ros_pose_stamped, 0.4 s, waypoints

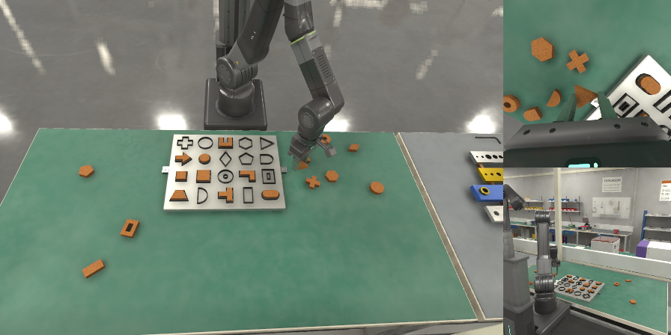R 417 205 69, 0 0 -100, 67 -74 0, 39. Base. Camera 1004 -47 853, -59 9 -80, 6 100 7
pose: {position: {x: 0.4167, y: 0.2048, z: 0.0693}, orientation: {x: -0.933, y: -0.360, z: -0.003, w: 0.001}}
gripper: {position: 0.0392}
base: {forward: 0.0000, left: 0.0000, turn_left: 0.000}

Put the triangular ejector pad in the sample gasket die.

pose: {position: {x: 0.3390, y: 0.1384, z: 0.0687}, orientation: {x: -0.895, y: -0.445, z: -0.002, w: 0.000}}
gripper: {position: 0.0003}
